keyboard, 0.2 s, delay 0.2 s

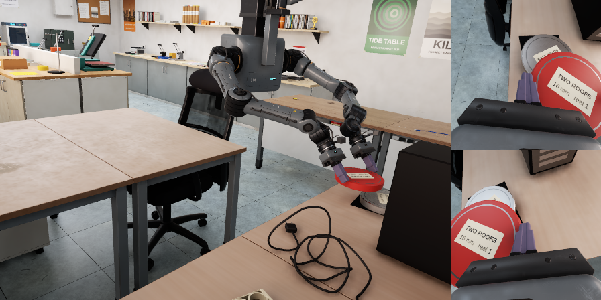R 493 509 1239, 44 71 -55, -78 0 -62, 0. L 656 509 1359, 41 71 -57, -81 -1 -59, 0. Base. Camera 607, 2 32 95, 100 -6 0

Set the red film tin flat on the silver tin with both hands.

R> d21 s18 L> d21 s18
